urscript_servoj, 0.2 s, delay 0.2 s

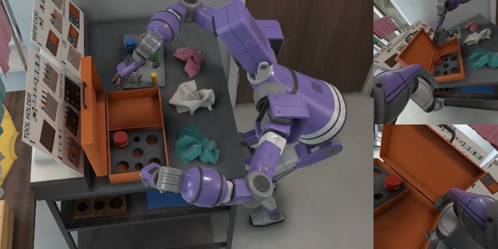R joints 136 43 -84 102 -111 77 -126, 610 -126 918, 1 0 -100, 99 13 1, 60, tips 15 9 124, 23 84 126, 6 85 125, -10 40 66. L joints 139 68 -76 74 116 -92 -47, 538 374 982, 0 0 -100, -50 87 0, 32, tips 15 -23 124, 21 -70 126, 4 -70 125, -12 -70 122. Torso joints 248. Base. Camera 523 1233 2507, -6 -58 -81, -99 12 -2
servoj([2.3678, 0.7558, -1.4627, 1.7874, -1.9370, 1.3510, -2.2051]) # right
rq_move(96) # right
set_thumb([0.015, 0.009, 0.124]) # right
set_index([0.023, 0.084, 0.126]) # right
set_middle([0.006, 0.085, 0.125]) # right
set_ring([-0.010, 0.040, 0.066]) # right
servoj([2.4308, 1.1798, -1.3238, 1.2886, 2.0296, -1.6009, -0.8140]) # left
rq_move(171) # left
set_thumb([0.015, -0.023, 0.124]) # left
set_index([0.021, -0.070, 0.126]) # left
set_middle([0.004, -0.070, 0.125]) # left
set_ring([-0.012, -0.070, 0.122]) # left
set_torso([0.248])
set_base([0.000, 0.000, 0.0000])

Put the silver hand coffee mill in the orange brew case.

servoj([2.3598, 0.9370, -1.4443, 1.8602, -1.9275, 1.3702, -2.2322]) # right
rq_move(95) # right
servoj([2.4313, 1.1796, -1.3239, 1.2889, 2.0287, -1.6010, -0.8137]) # left
set_thumb([0.015, -0.024, 0.124]) # left
set_ring([-0.012, -0.071, 0.122]) # left
